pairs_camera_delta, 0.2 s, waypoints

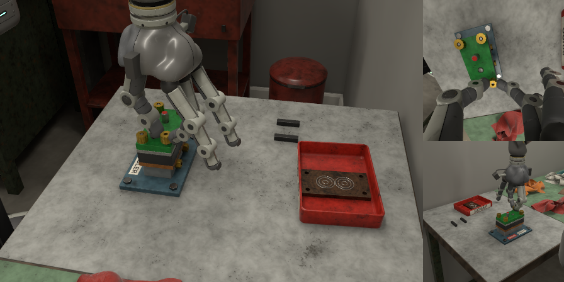R -70 -18 697, 3 80 60, 88 27 -39, 11, tips 0 -19 175, 30 99 175, 0 15 177, -30 97 176. Base. Camera 512, -3 -80 -60

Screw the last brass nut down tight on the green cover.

position x=+0 y=+1 z=+2 rotation rx=+0.0 ry=+0.0 rz=-0.1 grip=-11 thumb thumb_x=+0 thumb_y=+9 thumb_z=-3 index index_x=+0 index_y=+0 index_z=+0 middle middle_x=+0 middle_y=-15 middle_z=-6 ring ring_x=+0 ring_y=+0 ring_z=+0 | base forward=+0 left=+0 turn_left=+0.0
